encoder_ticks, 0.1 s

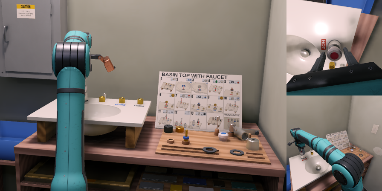R joints -6 14 77 0 89 83, 799 74 1012, 0 1 -100, 98 22 0, 57. Base. Camera -841 -192 1328, 98 -2 -21, -2 -100 3
1984,2210,2922,2052,3060,2993,57,0,0,2048

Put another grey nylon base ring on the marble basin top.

1984,2210,2913,2052,3069,2993,57,0,0,2048
